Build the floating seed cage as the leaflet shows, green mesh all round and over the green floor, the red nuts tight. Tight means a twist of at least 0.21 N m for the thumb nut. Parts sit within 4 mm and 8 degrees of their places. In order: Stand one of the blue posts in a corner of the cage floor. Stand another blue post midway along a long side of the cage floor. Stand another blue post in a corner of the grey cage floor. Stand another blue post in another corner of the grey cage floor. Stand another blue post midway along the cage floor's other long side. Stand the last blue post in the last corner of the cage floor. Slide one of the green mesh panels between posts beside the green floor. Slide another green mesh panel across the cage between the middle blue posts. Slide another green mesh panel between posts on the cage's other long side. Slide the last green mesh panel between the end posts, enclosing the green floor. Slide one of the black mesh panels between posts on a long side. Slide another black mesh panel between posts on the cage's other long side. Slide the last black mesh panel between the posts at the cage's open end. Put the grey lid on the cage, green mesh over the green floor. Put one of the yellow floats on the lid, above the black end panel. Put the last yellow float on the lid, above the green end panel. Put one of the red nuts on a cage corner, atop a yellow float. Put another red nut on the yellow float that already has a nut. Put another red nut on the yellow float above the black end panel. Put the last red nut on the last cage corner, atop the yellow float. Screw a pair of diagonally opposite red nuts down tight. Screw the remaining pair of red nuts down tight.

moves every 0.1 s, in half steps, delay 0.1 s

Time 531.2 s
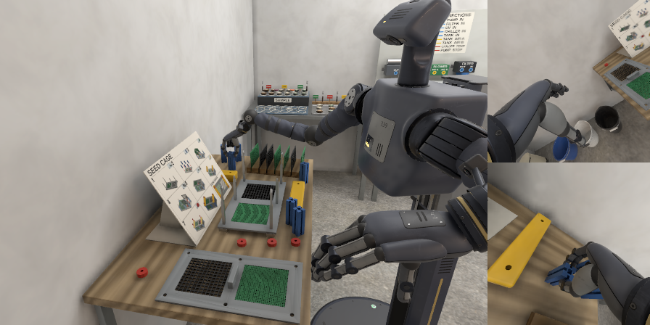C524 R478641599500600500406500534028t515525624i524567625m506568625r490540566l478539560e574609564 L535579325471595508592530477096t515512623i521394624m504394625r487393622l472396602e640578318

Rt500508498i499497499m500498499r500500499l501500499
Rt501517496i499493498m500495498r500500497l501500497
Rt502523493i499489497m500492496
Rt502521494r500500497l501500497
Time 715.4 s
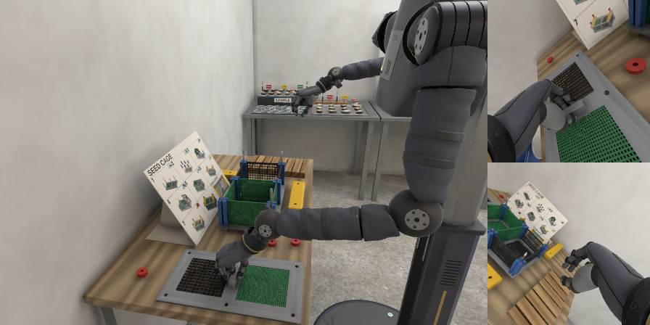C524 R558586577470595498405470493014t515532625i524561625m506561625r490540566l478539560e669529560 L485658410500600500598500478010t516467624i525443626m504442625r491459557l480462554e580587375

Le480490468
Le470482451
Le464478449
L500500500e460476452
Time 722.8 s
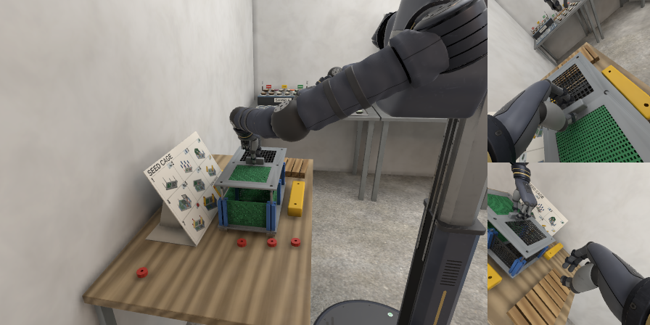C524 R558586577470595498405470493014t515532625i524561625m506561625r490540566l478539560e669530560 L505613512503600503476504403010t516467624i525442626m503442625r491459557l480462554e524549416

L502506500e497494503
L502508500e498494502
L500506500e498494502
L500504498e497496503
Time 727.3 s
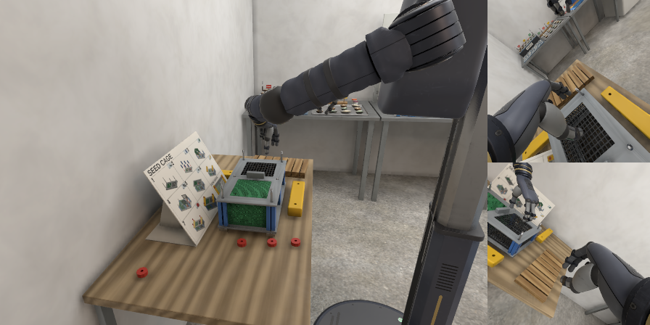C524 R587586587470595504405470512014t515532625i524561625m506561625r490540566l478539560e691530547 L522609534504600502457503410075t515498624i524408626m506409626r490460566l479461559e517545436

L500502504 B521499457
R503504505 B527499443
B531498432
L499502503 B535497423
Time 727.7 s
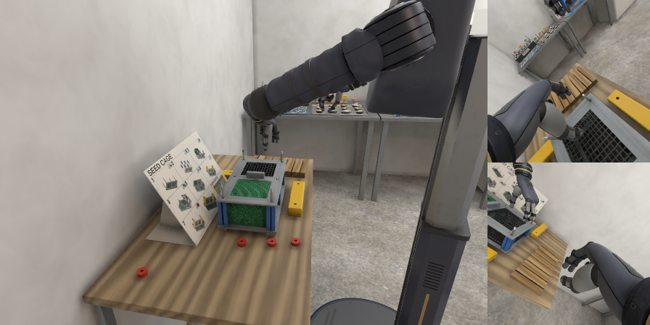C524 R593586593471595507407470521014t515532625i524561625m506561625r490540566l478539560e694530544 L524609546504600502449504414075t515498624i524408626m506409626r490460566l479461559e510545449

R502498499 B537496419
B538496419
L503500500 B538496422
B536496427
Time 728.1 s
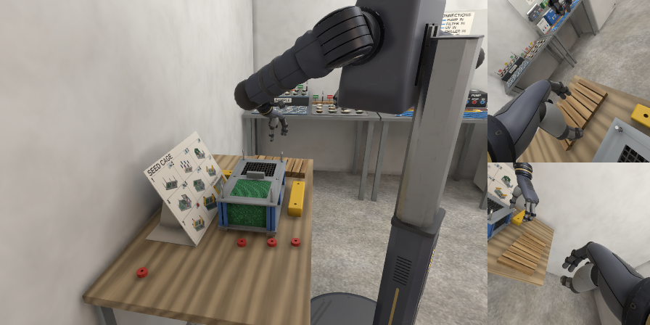C524 R614586603473595513414470541014t515532625i524561625m506561625r490540566l478539560e701530532 L535609573505600501431504428075t515498624i524408626m506409626r490460566l479461559e501545481

B532497434
R500500500 B528497444
L498498496 B523497456
R500498497 B516498470
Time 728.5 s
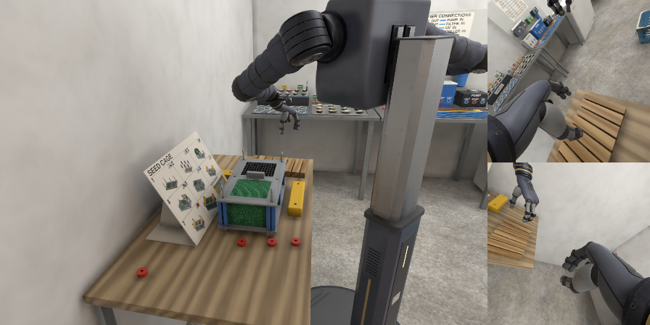C524 R634586608477595518424470558014t515532625i524561625m506561625r490540566l478539560e705530521 L551610595504600500418503443075t515498624i524408626m506409626r490460566l479461559e499545512

L498498496 B509498486
R495498497500500500500 L496498495
hold
hold
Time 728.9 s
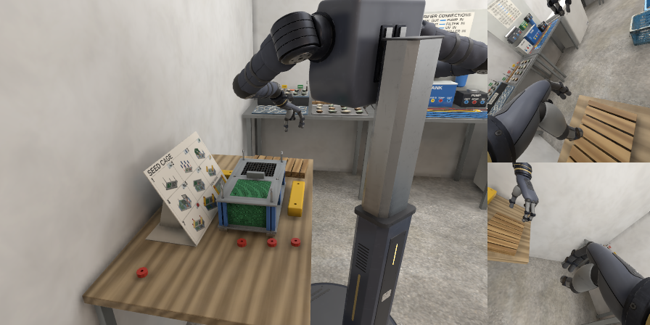C524 R639587609478595519428470562014t515532625i524561625m506561625r490540566l478539560e705530518 L556609600504600499414503448075t515498624i524408626m506409626r490460566l479461559e498545521

hold
R502500501 L502500501
hold
hold
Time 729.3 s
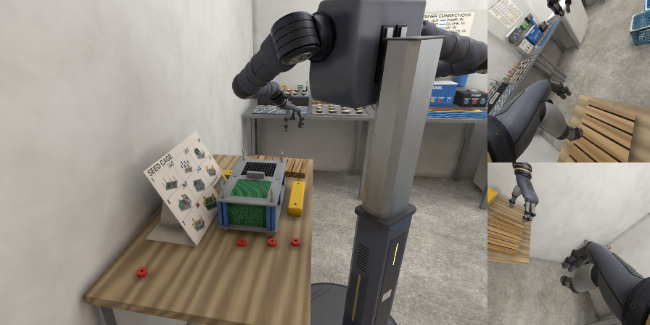C524 R639586609478595520427470562014t515532625i524561625m506561625r490540566l478539560e705530518 L555609600504600500415504448075t515498624i524408626m506409626r490460566l479461559e498545520

hold
L485504493 B500500500
L467510489500498500500
L442518483502492501500
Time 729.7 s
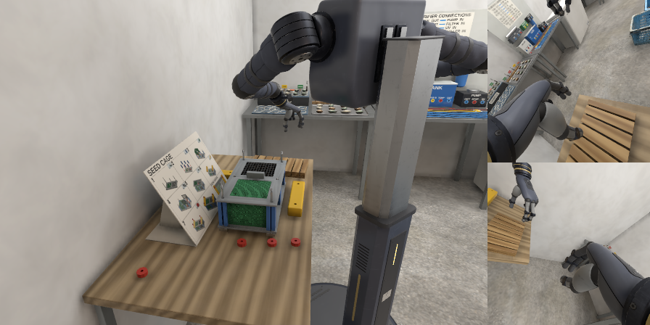C524 R639586609478595520427470562014t515532625i524561625m506561625r490540566l478539560e705530518 L554610599504600500415504448075t515498624i524408626m506409626r490460566l479461559e497545520

L422524477505486503500
L409528471506480506500
L404530468506474506500e434502447
L404532468506472506500
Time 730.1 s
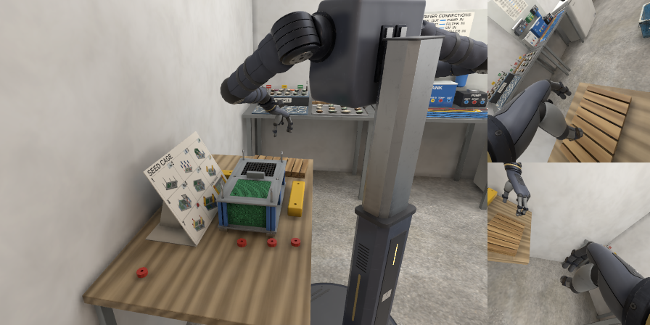C524 R639586609478595519427470562014t515532625i524561625m506561625r490540566l478539560e705530518 L539614595502600503420503440075t515498624i524408626m506409626r490460566l479461559e486548511

L406532469506472509500
L406532469506472509500
L405530471506470509500
L403532470505470508500
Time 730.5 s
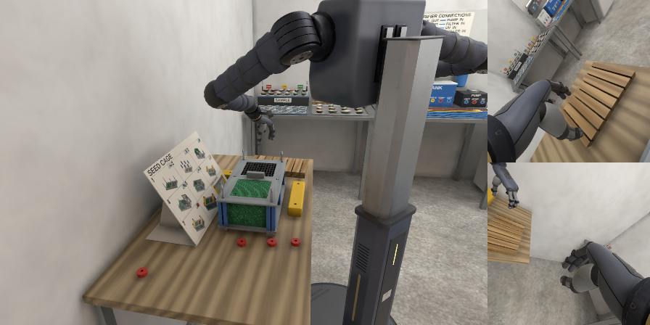C524 R639586609477595520427470562014t515532625i524561625m506561625r490540566l478539560e705530518 L517621588495600507435502424075t515498624i524408626m506409626r490460566l479461559e474548498

L405532471504472509500
L405532471504472509500
L405532471504472509500e483506456
L406536469502472511500e489510462
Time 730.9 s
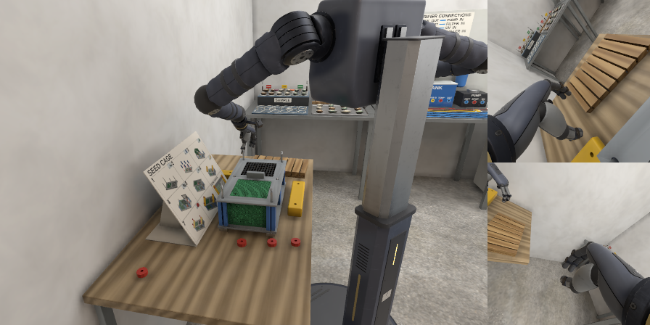C524 R639586609478595520427470562014t515532625i524561625m506561625r490540566l478539560e705530518 L496628582487599509453501412075t515498624i524408626m506409626r490460566l479461559e468550487

L409540471502472511500
L417550474502474511500
L427558477502480508500
L452558486501488506500
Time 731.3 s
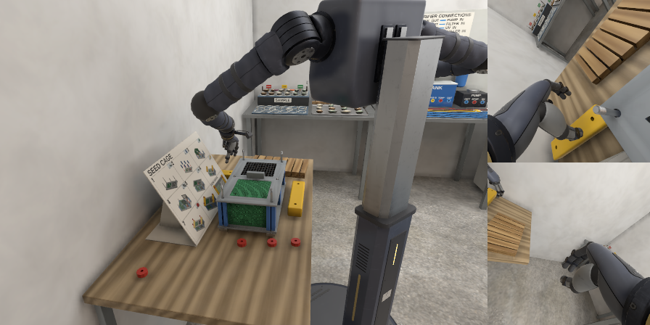C524 R639586609478595520427470562014t515532625i524561625m506561625r490540566l478539560e705530518 L476637575478597507472500404075t515498624i524408626m506409626r490460566l479461559e468554479

L475550494501494503500
L491528499
L497508501
hold
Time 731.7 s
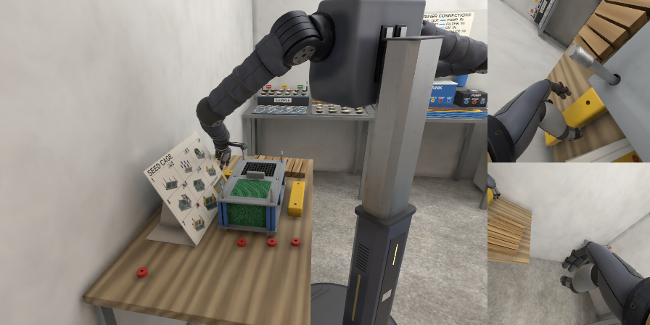C524 R639586609478595520427470562014t515532625i524561625m506561625r490540566l478539560e705530518 L469648573475597506478500402075t515498624i524408626m506409626r490460566l479461559e471558480

hold
hold
hold
L501518498t500495500i500503500m500504500
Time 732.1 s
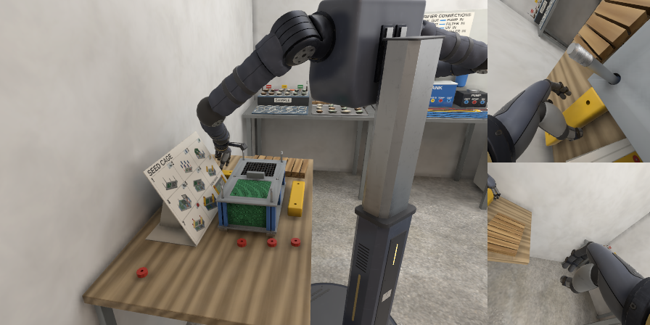C524 R639586609478595520427470562014t515532625i524561625m506561625r490540566l478539560e705530518 L469648573475597506478500402075t515498624i524408626m506409626r490460566l479461559e471558480

L501534498m500505500
L503540499t500495500i500503500m500505500
L501536498t500495500i500503500m500505500
L501522498t500495500i500503500m500505500
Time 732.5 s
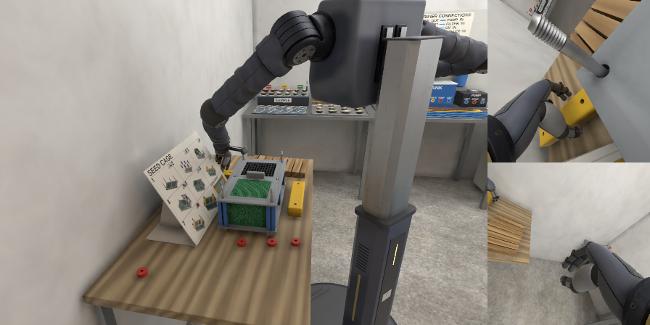C524 R639586609478595520427470562014t515532625i524561625m506561625r490540566l478539560e705530518 L469653573475597506478500402067t515494624i524411626m506413626r490460566l479461559e474560483

Lt500495500i500504500m500505500
Lt500495500i500504500m500505500
Lt500496500i500504500m500505500
Lt500496500i500504500m500505500
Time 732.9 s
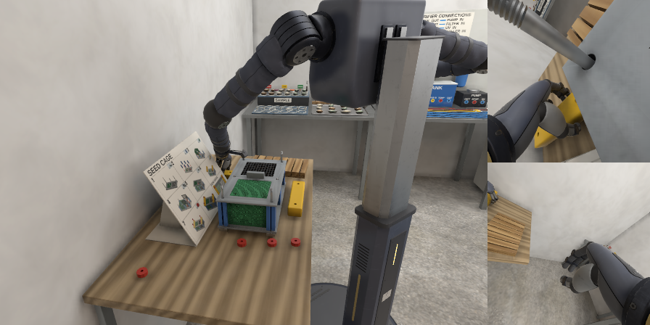C524 R639586609478595520427470562014t515532625i524561625m506561625r490540566l478539560e705530518 L469656573475597506478500402055t515488624i524416626m506419626r490460566l479461559e476561484

Lt500501500i500505500m500500499
Li500505500
Li500505500
Lt500498500i500501500
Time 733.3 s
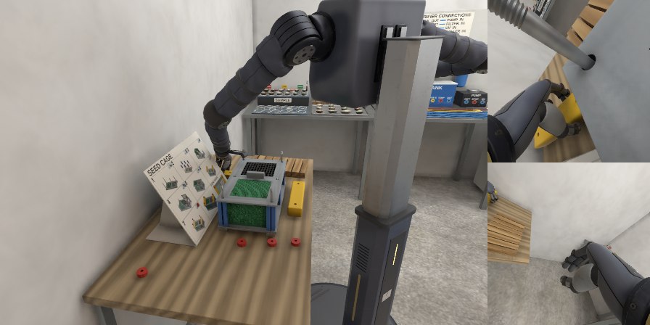C524 R639586609478595520427470562014t515532625i524561625m506561625r490540566l478539560e705530518 L469656573475597506478500402053t515488624i524421626m506420625r490460566l479461559e476561484

Lt501487499i499504499m500505499r500499499l500499499
Lt501475496i499509498m500511498r500500497l501500497
Lt502470494i499514497m500514497l501500497
Lt502472494i499515497r500500497l501500497
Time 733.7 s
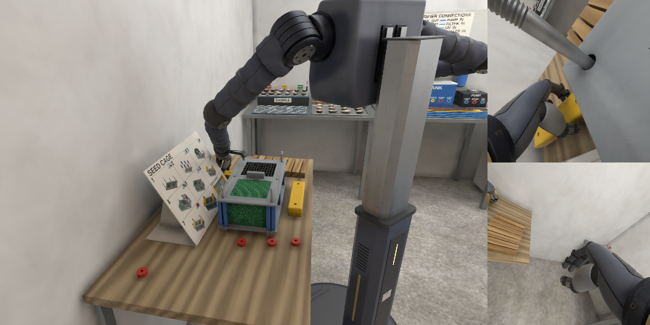C524 R639586609478595520427470562014t515532625i524561625m506561625r490540566l478539560e705530518 L469656573475597506478500402049t515486624i524422625m506421625r490460564l479461558e476561484

L500500500t502471493i499516497m500515496l501501497
Ll501501498
Lm499514497r500500499
hold
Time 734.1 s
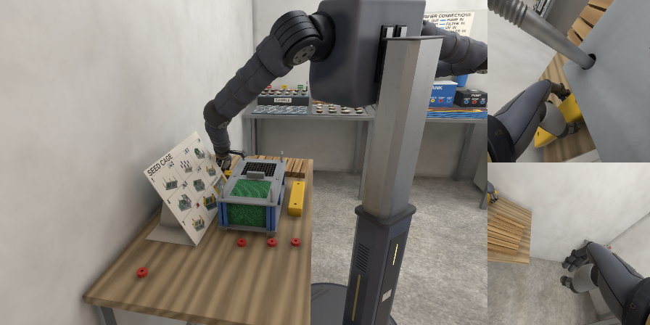C524 R639586609478595520427470562014t515532625i524561625m506561625r490540566l478539560e705530518 L469656573475597506478500402048t515485624i524422625m507422625r490460561l480462554e476561484

hold
hold
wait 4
L500484500
L500464500
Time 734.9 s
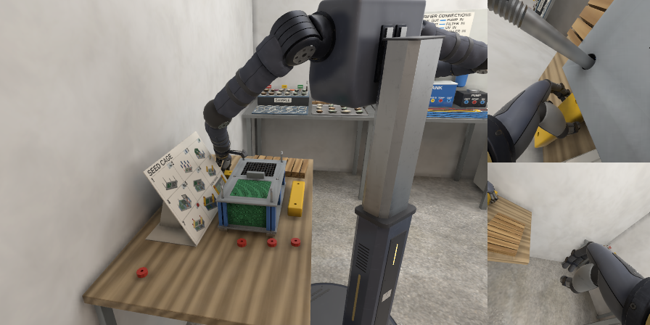C524 R639586609478595520427470562014t515532625i524561625m506561625r490540566l478539560e705530518 L469656573475597506478500402048t515485624i524422625m506422625r491460561l480462554e476561484

L498436499
L498414499
L500398500e455458469
L503394499e457454475
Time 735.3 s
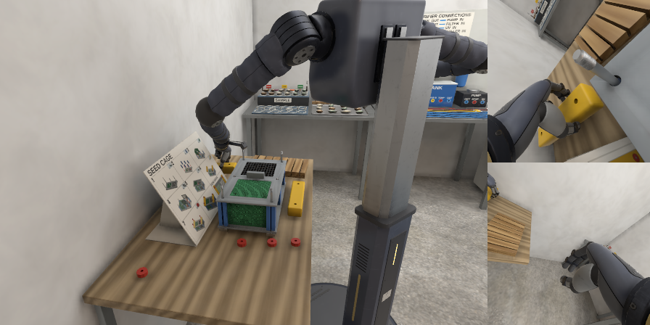C524 R639586609478595520427470562014t515532625i524561625m506561625r490540566l478539560e705530518 L469644573475597506478500402048t515485624i524422625m506422625r491460561l480462554e469557478

L500392500e462454478
L500394500e467454481
L508404498e474460486
L519418493e480470487
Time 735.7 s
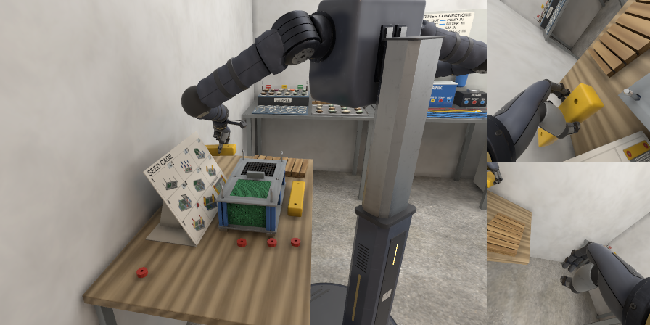C524 R639586609478595519427470562014t515532625i524561625m506561625r490540566l478539560e705530518 L469620573475597506478500402048t515485624i524422625m506422625r491460561l480462554e461547473

L544440483e488484485
L569458473
L589480464
L596492461
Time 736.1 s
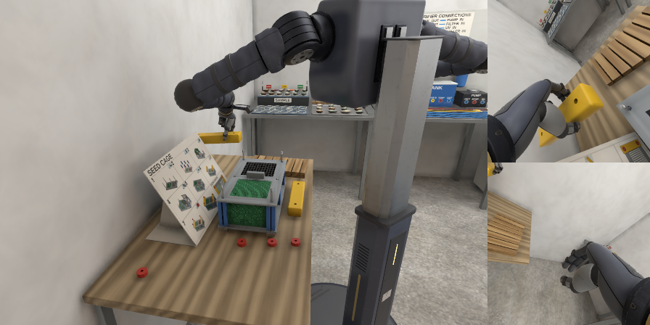C524 R639586609478595520427470562014t515532625i524561625m506561625r490540566l478539560e705530518 L478606569475597506478500402048t515485624i524422625m506422625r491460561l480462554e458543469

L600500461
L600500461
L601502460
L600504461e526536514
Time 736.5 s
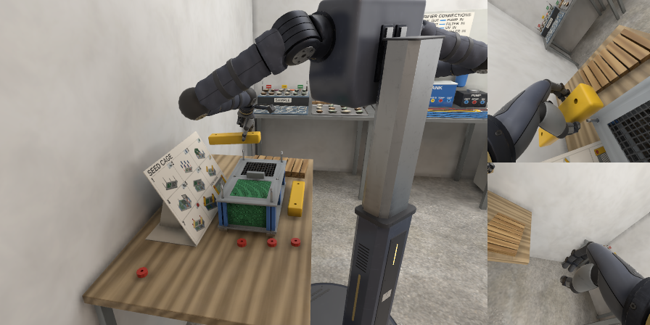C524 R639586609478595520427470562014t515532625i524561625m506561625r490540566l478539560e705530518 L500605561475597506478500402048t515485624i524422625m506422625r491460561l480462554e461549468

L597508462e530538519
L592512463e536540518
L570520471
L544522483
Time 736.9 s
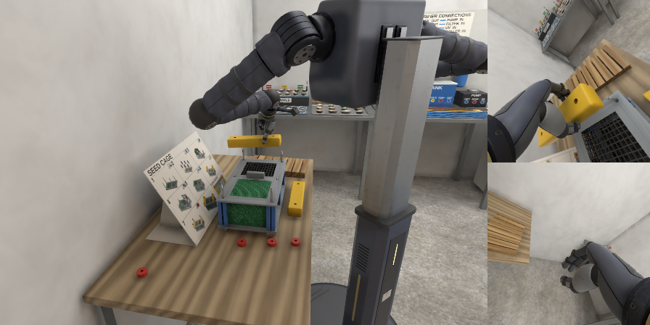C524 R639586609478595520427470562014t515532625i524561625m506561625r490540566l478539560e705530518 L521607552475597506478500402048t515485624i524422625m506422625r491460561l480462554e468558471

L523516491
hold
hold
hold
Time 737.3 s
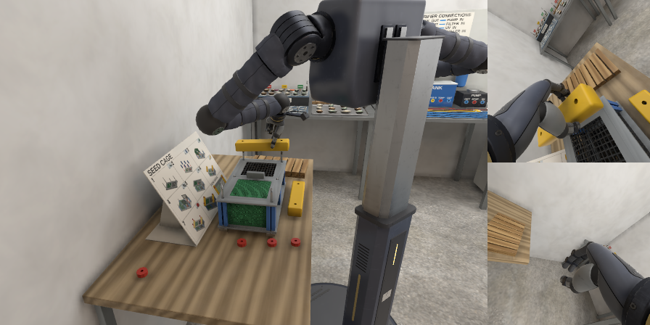C524 R639586609478595520427470562014t515532625i524561625m506561625r490540566l478539560e705530518 L527610550475597506478500402048t515485624i524422625m506422625r491460561l480462554e471562471

hold
hold
L502502501500498507500
L504506500503496514500
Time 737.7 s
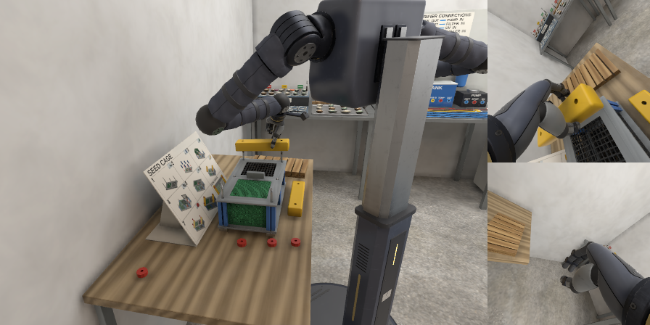C524 R639586609478595520427470562014t515532625i524561625m506561625r490540566l478539560e705530518 L527610550475597506478500402048t515485624i524422625m506422625r491460561l480462554e471562471

hold
L500502500500498504500
L497500501
hold
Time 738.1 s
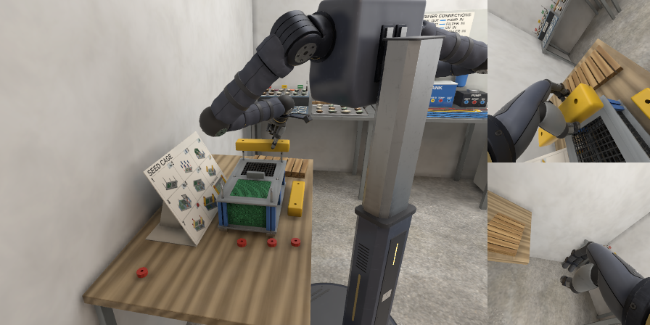C524 R639586609478595520427470562014t515532625i524561625m506561625r490540566l478539560e705530518 L527611550469595506480500402048t515485624i524422625m506422625r491460561l480462554e474564473

hold
hold
hold
L501500498502500501500
L501502498502500504500
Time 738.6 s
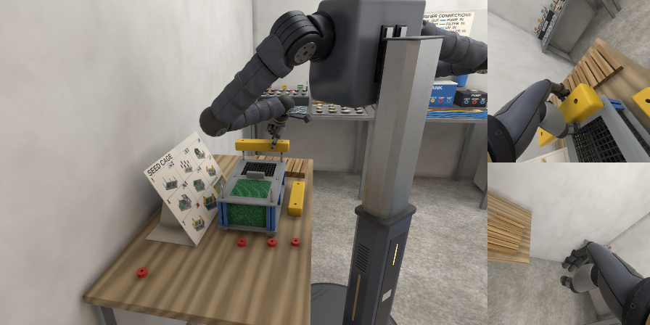C524 R639586609478595520427470562014t515532625i524561625m506561625r490540566l478539560e705530518 L527611550468595506480500402048t515485624i524422625m506422625r491460561l480462554e474564473

L500506500
L500506500
L500508500
L500508500
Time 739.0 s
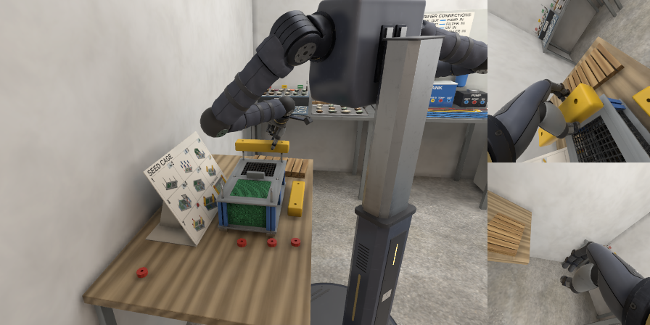C524 R639586609478595520427470562014t515532625i524561625m506561625r490540566l478539560e705530518 L527612550467594507480500402048t515485624i524422625m506422625r491460561l480462554e474564473

L500508500
L501506498
L501504498
hold
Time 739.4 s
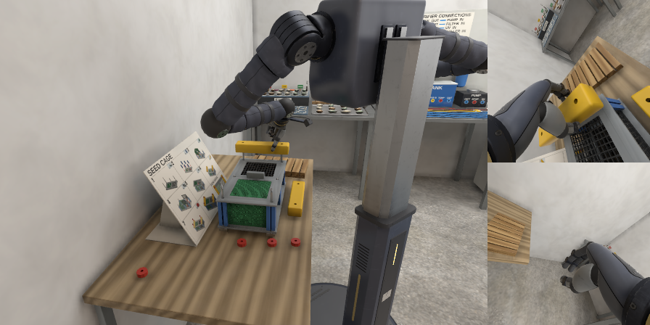C524 R639586609478595520427470562014t515532625i524561625m506561625r490540566l478539560e705530518 L527614550467594507480500402048t515485624i524422625m506422625r491460561l480462554e475565472

hold
hold
L500516500
L500532500
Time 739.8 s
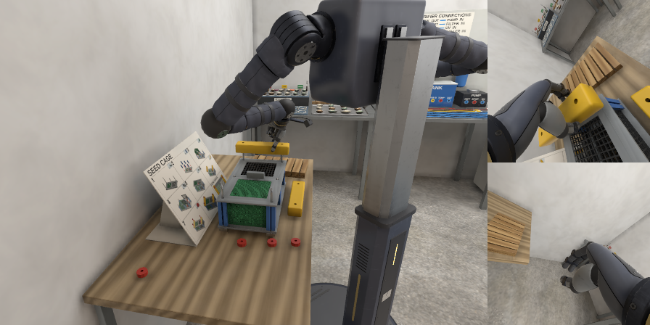C524 R639586609478595520427470562014t515532625i524561625m506561625r490540566l478539560e705530518 L527615550467594507480500402048t515485624i524422625m506422625r491460561l480462554e475565472

L500540500
L498540499e504506498
L498532499e503502499
L500520500e504502498
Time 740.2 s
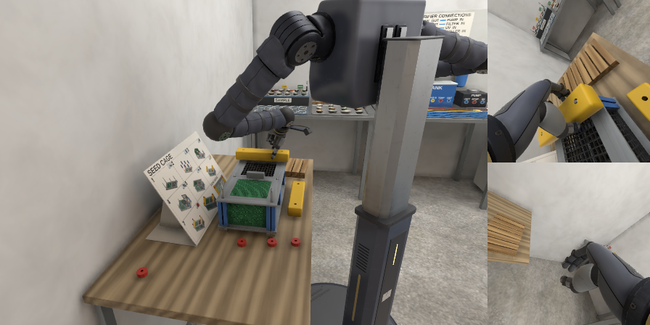C524 R639586609478595520427470562014t515532625i524561625m506561625r490540566l478539560e705530518 L527623550467594507480500402048t515485624i524422625m506422625r491460561l480462554e476567471

L500510500e503502499
Le500502500
hold
hold
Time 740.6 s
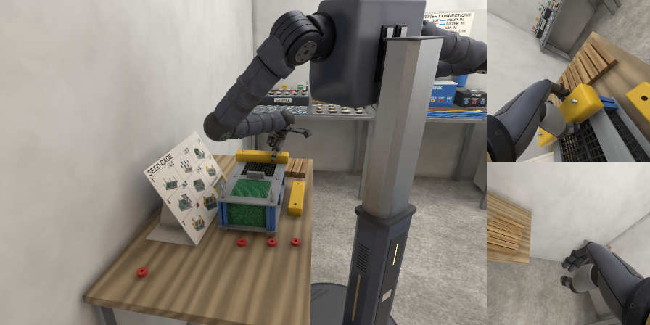C524 R639586609478595520427470562014t515532625i524561625m506561625r490540566l478539560e705530518 L527625550467594507480500402048t515485624i524423625m506422625r491460561l480462554e477567471

hold
Lt501485498i499508499m500507499l499500500
L500500500t500499500i500500501m500501500l500500501
Lt500501500i500498500m500499500l501500500
L498496499t500502500i500497500m500497500l501500500
L497482498t500503500i500496500m500496500
L489466498501502498500t500508500i500493500m500492500r500500501l500500501
L467450496503502492500t500511500i500490500m500490500r500500502l500500502
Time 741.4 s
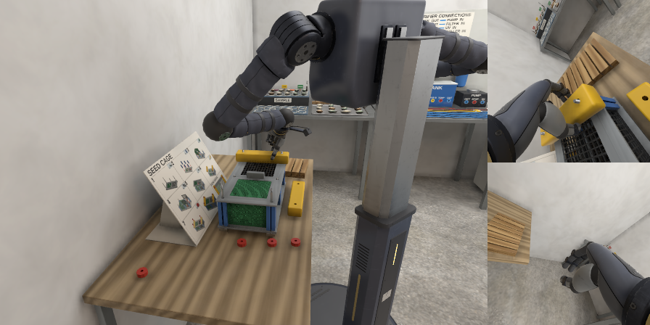C524 R639586609478595520427470562014t515532625i524561625m506561625r490540566l478539560e705530518 L527622550467594507480500402057t515490624i524418626m506418625r491460561l479462555e476567471

L445438494506500487500t500508500r500499503
L424442490506500483500t500503500r499499503l500500502
L410452486507500481500r500500502
L404458484509502482500r500500502l500500501
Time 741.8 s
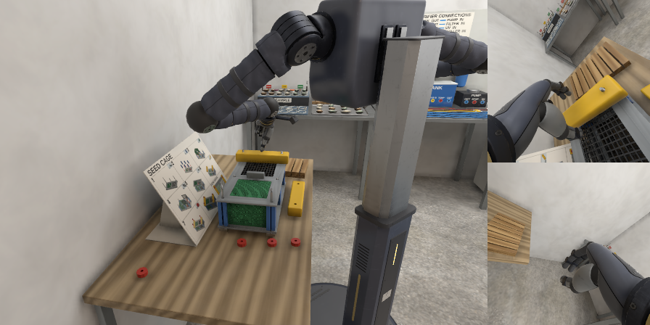C524 R639586609477595520427470562014t515532625i524561625m506561625r490540566l478539560e705530518 L514610549477597511480506402074t515498624i524409625m506409625r490459564l479462557e466557463

L404460487509502482500l500500501e452418430
L404462487507502481500
L404464487507502481500l500499501
L404464487507504481500
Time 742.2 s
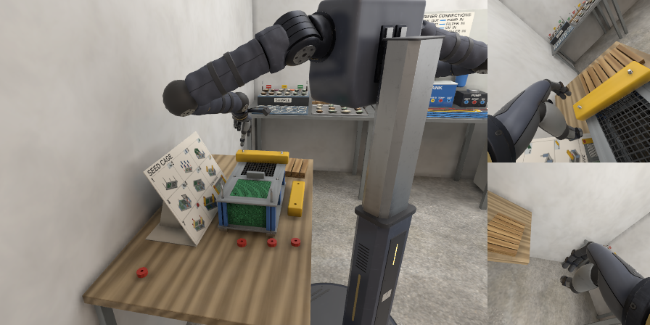C524 R639586609477595520427470562014t515532625i524561625m506561625r490540566l478539560e705530518 L493602546491598517480515403074t515498624i524409625m506409625r490459565l479462558e455540447

L406464488506504483500l500499501
L417466490507502485500
L430472491505500489500
L448480493503500492500
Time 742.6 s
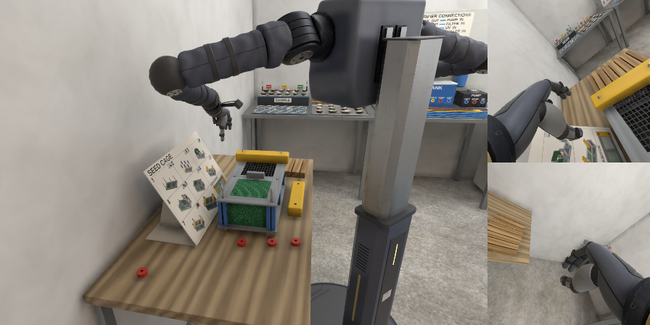C524 R639586609478595520427470562014t515532625i524561625m506561625r490540566l478539560e705530518 L474594543503597523480523405074t515498624i524409625m506409625r490459566l478461559e452525438

L465486495
L483492497
hold
L500500500
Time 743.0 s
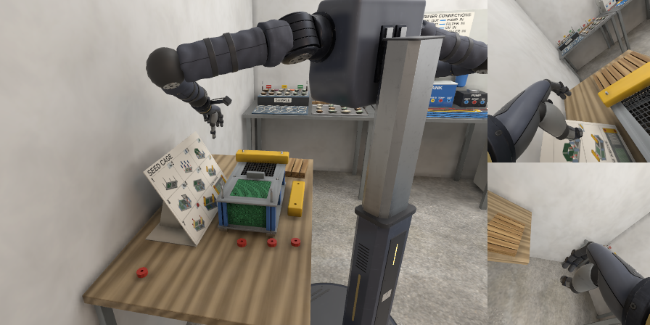C524 R639586609478595520427470562014t515532625i524561625m506561625r490540566l478539560e705530518 L468591542505597523480524405074t515498624i524409625m506409625r490459566l478461559e451520436

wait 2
B498500505
B492500516
B484500531
R501496496 L500498493 B477499545
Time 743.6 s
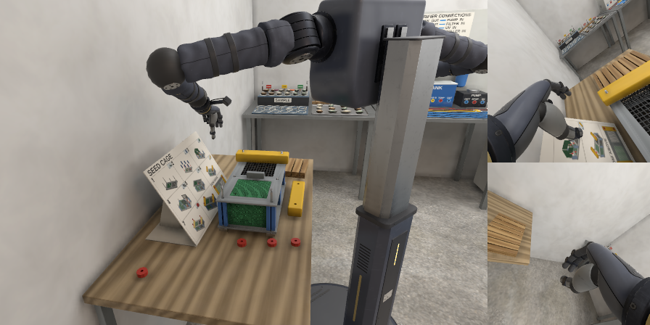C524 R637587609477596519426470561014t515532625i524561625m506561625r490540566l478539560e705530519 L467592540505597523482523404074t515498624i524409625m506409625r490459566l478461559e453520432

R500496493 L501496488 B471499556
B467498564
B464498569
R499500501 B463498572
